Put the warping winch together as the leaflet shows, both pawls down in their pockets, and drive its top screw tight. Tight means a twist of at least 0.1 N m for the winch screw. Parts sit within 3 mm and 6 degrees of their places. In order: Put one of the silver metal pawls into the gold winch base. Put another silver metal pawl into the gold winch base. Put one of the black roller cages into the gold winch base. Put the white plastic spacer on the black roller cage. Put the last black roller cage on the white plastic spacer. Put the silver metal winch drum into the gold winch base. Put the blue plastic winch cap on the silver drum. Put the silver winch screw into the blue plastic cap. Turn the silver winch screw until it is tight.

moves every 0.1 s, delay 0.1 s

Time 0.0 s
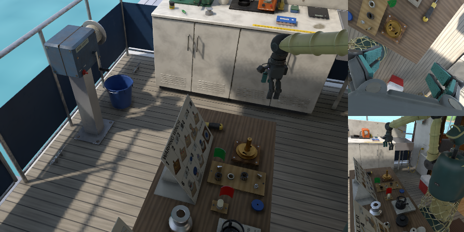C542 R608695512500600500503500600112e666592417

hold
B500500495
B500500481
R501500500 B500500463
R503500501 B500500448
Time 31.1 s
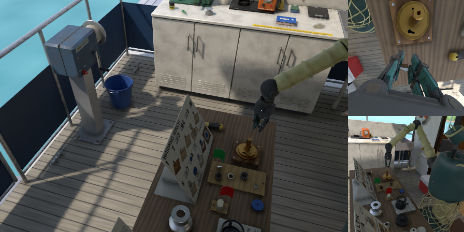C542 R603744501500600501424499565021e707627510

R464477452499498500500
R465479454
R471489461499499501500
R478503471
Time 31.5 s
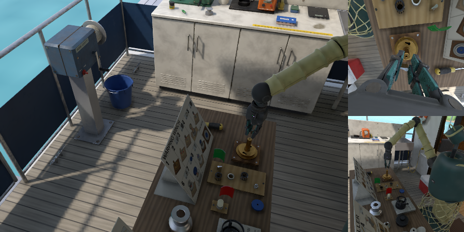C542 R590736484501600501423500564021e695621502

R486523483e474505499
R493540492499499501500
R497546498
R500542500
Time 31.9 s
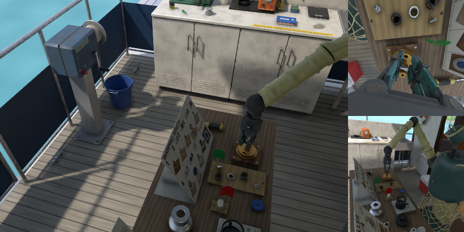C542 R585747477500600500422500563021e683621499

R501530500
R501518500
R501509501
R500504500
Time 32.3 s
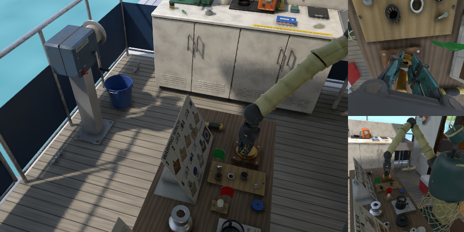C542 R585759477500600500422500562021e675625500

R500501500
hold
R500500500
hold
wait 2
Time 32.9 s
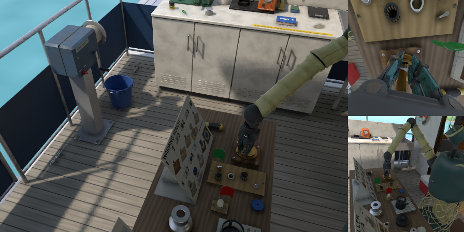C542 R585760477499600500422500563021e675625500

hold
R500500500498500498500
R499500501495500494500
R497501502493501491500
R497502502493501491500e491520516
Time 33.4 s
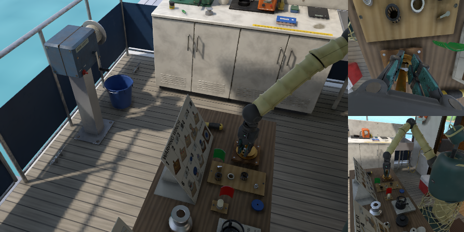C542 R585759477503600497422505563021e674627502

R498502501495500493500
R499503501
R499503500499500499500
R500503499
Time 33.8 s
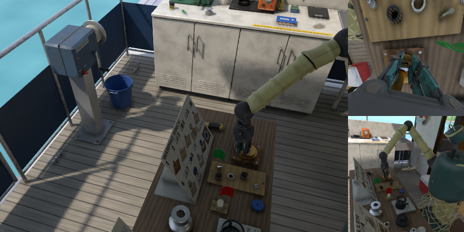C542 R584761478513599489424517562021e671633507

R501503500501500502500
R501503499504500505500
R502502498506500507500
R502503498508500508500
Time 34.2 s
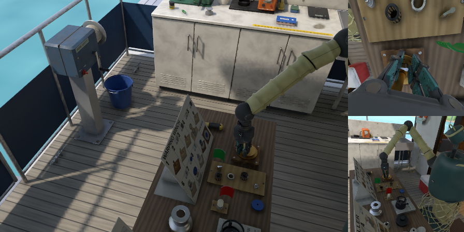C542 R584762478509599493423511563021e672630505

R502504498507500508500
R501504499
R500505500
R500503500500500500500
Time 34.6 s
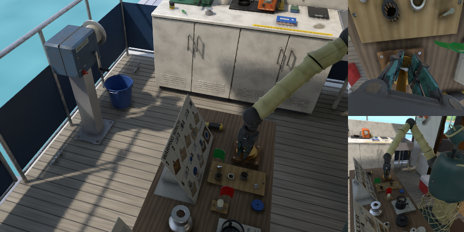C542 R585764477500600500422500563021e672626500

hold
hold
R500500500
hold
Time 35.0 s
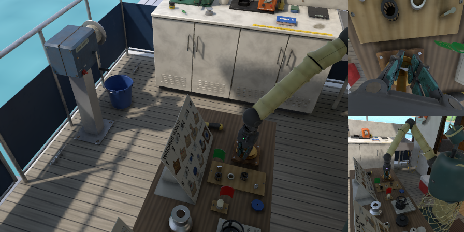C542 R585764477500600500422500563021e672626500

hold
R500501500
R500503500
hold
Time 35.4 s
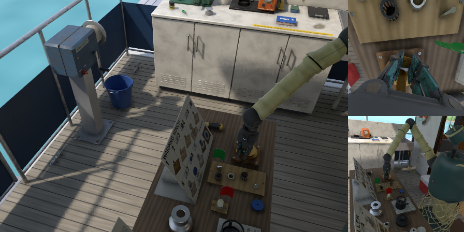C542 R585764477500600500422500563021e671626500

R500500500
hold
hold
hold
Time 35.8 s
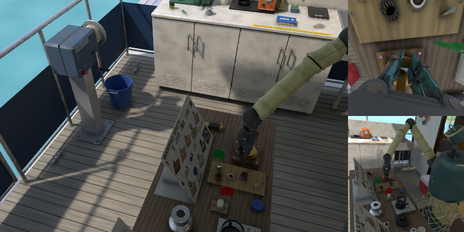C542 R585764477500600500422500563021e671626500

hold
hold
R500500500500500500514
R500500500500500500509
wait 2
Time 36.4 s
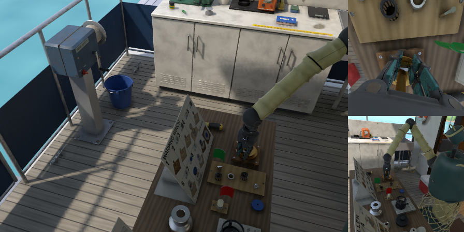C542 R585764477500600500422500563031e671626500

R500495499
R500486499
R500478500500501500500
R500476500500504500500
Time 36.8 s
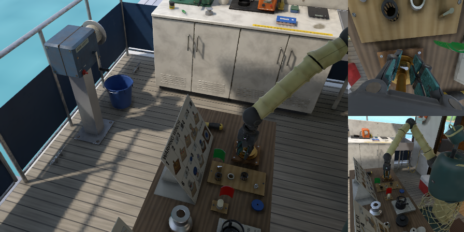C542 R585761477500600500422500563030e675625500

R500473500500511500503
R500463500500521500500
R499454499500530500500e517475475
R496450497500537499500e513473467
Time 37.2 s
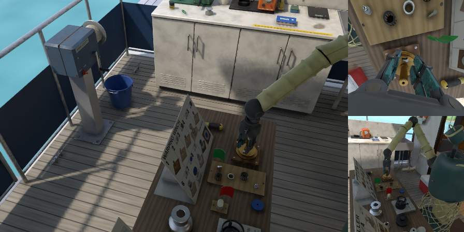C542 R584747477499600500439500579033e682616492

R489455496500542499500e503473459
R479464492500543499500e488476455
R471478488500542500500e473482454
R465494487500543500500e461488453
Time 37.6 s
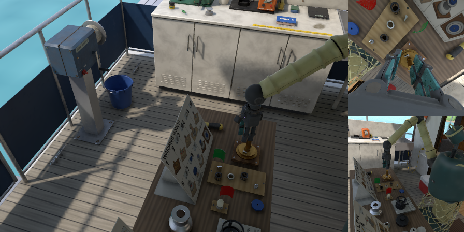C542 R578729474500600500496500600033e678606474

R463507487500543500500e454495454
R463513486500543500500
R466519487500543500500
R470526488500543500500
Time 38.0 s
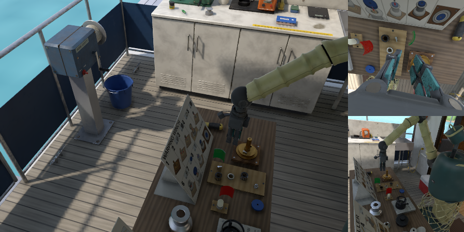C542 R563732468501600500557500582033e658606454

R477535492500543501500
R488544496500543501500
R496547498500539501500
R500545500500531501500
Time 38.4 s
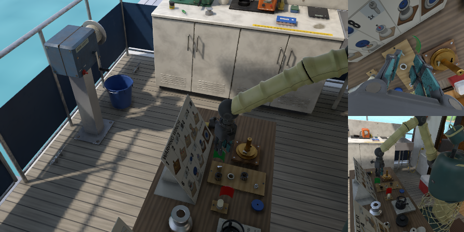C542 R555748465501600500595499532033e640612439

R501536501500522501500
R501523501500514500500e486510497
R501512500500507500500
R501506499
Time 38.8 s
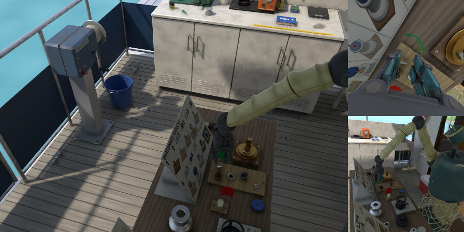C542 R554761465500600500600500504033e633617436

R501503499500501500500
hold
hold
hold
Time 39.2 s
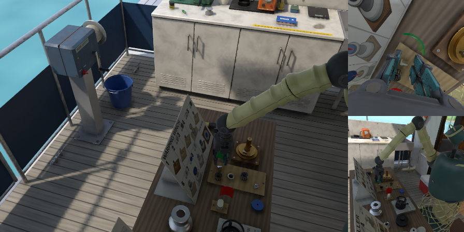C542 R555763465500600500600500501033e632618436

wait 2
R499506499500498500500
R498511498500496500500
R498513498
R499511499
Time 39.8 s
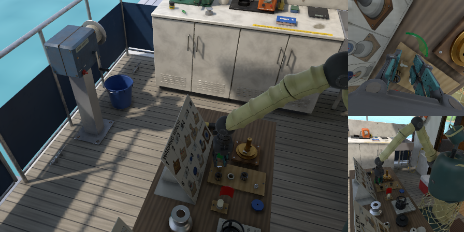C542 R554767465500600500600500504033e630619437

R501507500
hold
hold
R500499500500500500467
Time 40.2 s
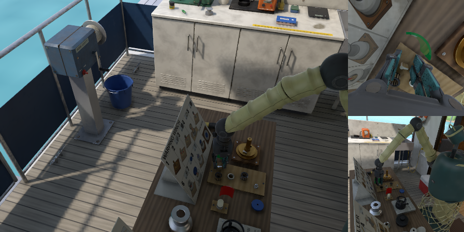C542 R554768465500600500600500504033e629620437

hold
hold
hold
R500500499
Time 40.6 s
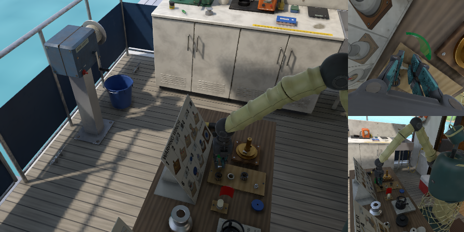C542 R554768465500600500600500504021e629620438

hold
hold
R500500500
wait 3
R501493500501507500500
R502487500501515500500
R505491501500519500500
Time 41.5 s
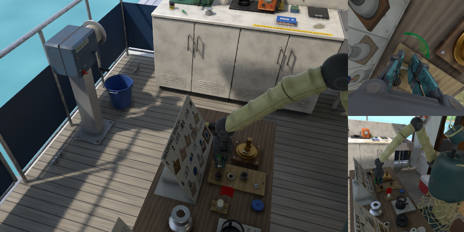C542 R555766465500600500600500494021e630619434

R507501502500518500500
R504508503500514500500
R501508501500510500500
R501505500500505500500
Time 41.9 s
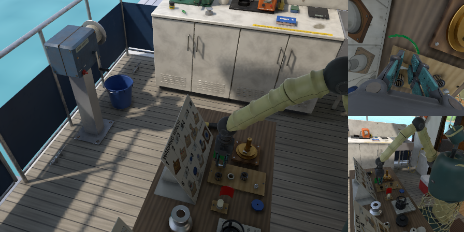C542 R556767465500600500596500472021e628620430

R501503500500502500500
hold
R500500499500500500514
R500500499500500500509
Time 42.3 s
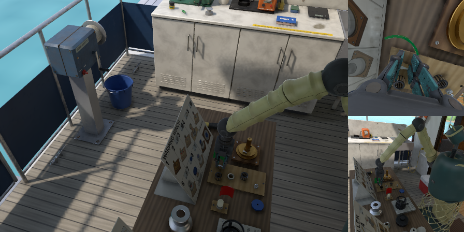C542 R557768465500600500595500470021e627620430

hold
hold
R500500499
R498500493
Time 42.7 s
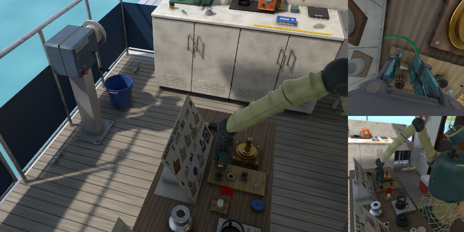C542 R557768465500600500595500470030e627620430

R495499486
R495499485
R496500489
R498500494
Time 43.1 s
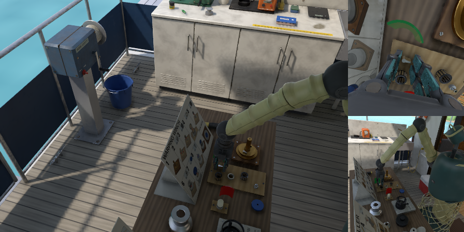C542 R555768460500600500595500470030e627620426

R499500497
R500500498
hold
hold
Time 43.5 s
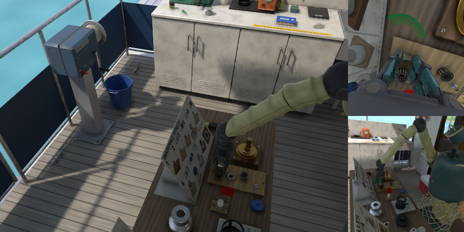C542 R555768459500600500595500470030e627620425

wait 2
R500499499
hold
R500500499
R500500499500500501470
hold
R500500500500500500500
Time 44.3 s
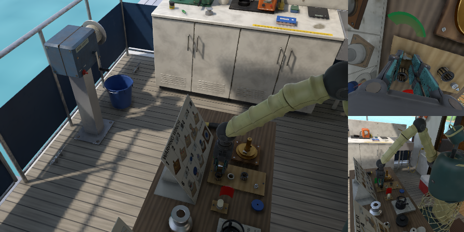C542 R555768459499600500595500470021e627620425

hold
hold
hold
R500489500
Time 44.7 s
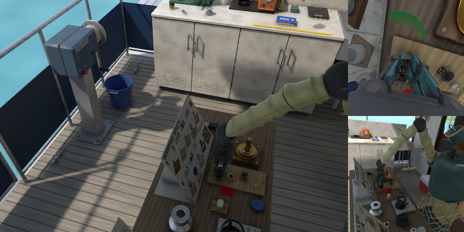C542 R555768459500600500595500470021e627620425

R500478500
R501473500500497500500
R500473500500492500500
R500464500500483500500e524483509
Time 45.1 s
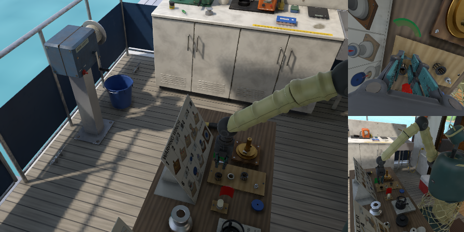C542 R555758459500600500597500475021e633615424

R501451501500473500500e534477516
R508443506500464500500e543475526
R516445512500458499500e549477536
R526459521500455499500e551481546
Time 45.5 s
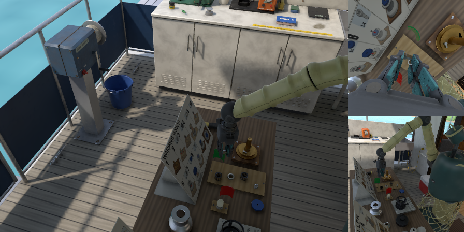C542 R558736461499600500597500525021e650605435

R534474527500454499500e550487553
R537489530500454500500e547495558
R539499531500455500500e546501559
R539504531500455499500e545507559
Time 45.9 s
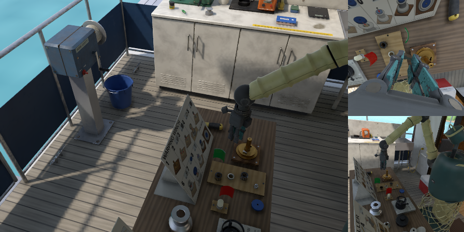C542 R571729472499600500565501576021e666602453

R539505530501454499500e545511557
R539506530501454499500e547515556
R539507531501456500500
R535511528500460500500
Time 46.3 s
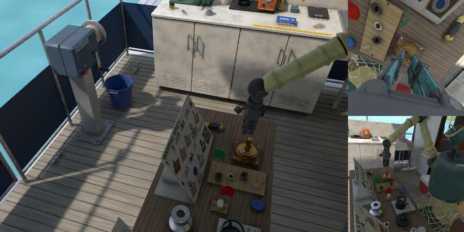C542 R589731488499600500495500600021e692609484

R528517521500465499500
R516532511501466499500e510526537
R506546504501465499500e493529536
R501551501501469500500e484528531
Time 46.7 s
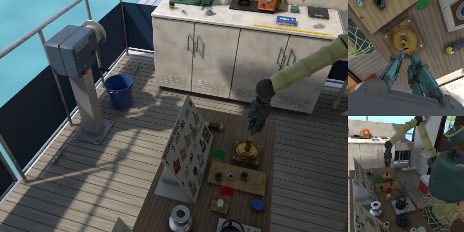C542 R597741494500600500451500587021e699616497

R500546500500475500500
R501531498500483501500
R500519498500491501500
R500509499500496500500
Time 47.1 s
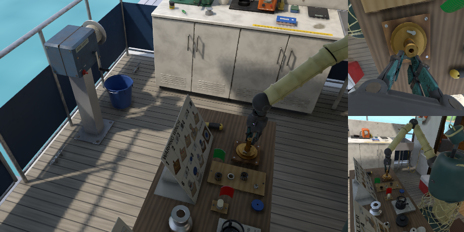C542 R597758494500600500425500566021e692627508

R500504500
R500501500
hold
hold
hold
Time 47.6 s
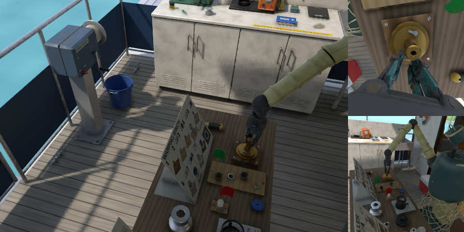C542 R597760494500600500424500565021e691628509

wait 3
R499500500498500498500
R498500501495499495500
R498501502493499492500
R498502503493500491500
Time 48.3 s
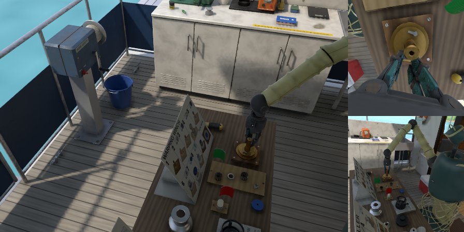C542 R597759494504600497424505564021e690630510

R498502502494500493500
R499502500
R500503500
R500503500
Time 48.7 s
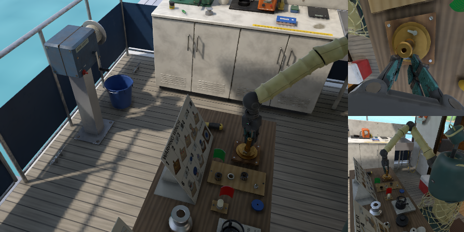C542 R596760495513598489425517563021e687635514

R500503499502500502500
R501503499504500504500
R502502497506500507500e508491493
R502502497508500509500
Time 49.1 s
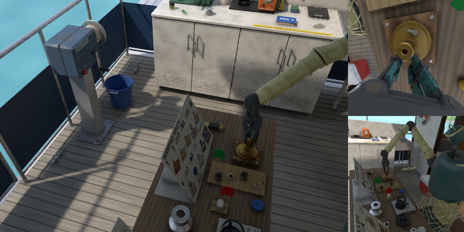C542 R596762495509599493424512564021e688633512

R502503498507500508500
R501504498
R500504499
R499503500
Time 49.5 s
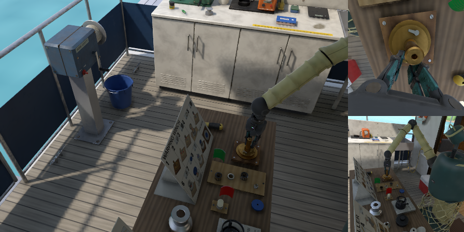C542 R597763494500600500423500564021e689629509

R500500500
hold
hold
hold
hold
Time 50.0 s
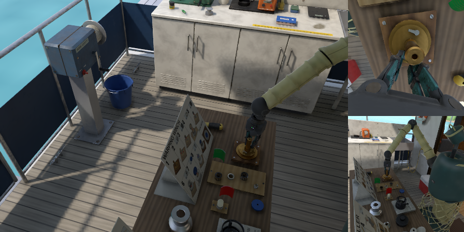C542 R597763494500600500423500564021e689629509

hold
R499500499500500501514
R499500499500500501509
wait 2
R500493500
